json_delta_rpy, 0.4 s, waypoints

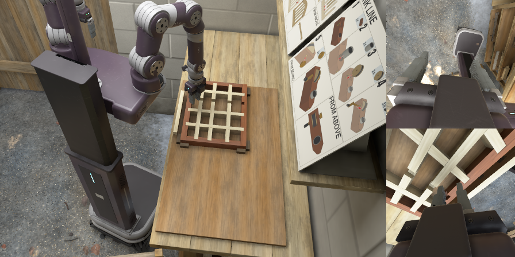R 298 -273 94, 0 0 -100, -94 33 0, 27. L 280 302 301, 0 1 -100, 0 -100 -1, 94. Base. Camera -745 -743 1302, 57 26 -78, 44 -90 2

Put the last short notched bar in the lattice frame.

{"right": {"position": {"x": -11.0, "y": 19.8, "z": 0.3}, "rotation": {"roll": 0.2, "pitch": 0.1, "yaw": 40.3}}, "left": {"position": {"x": -0.1, "y": 0.3, "z": -0.1}, "rotation": {"roll": -0.1, "pitch": -0.1, "yaw": 0.0}}}
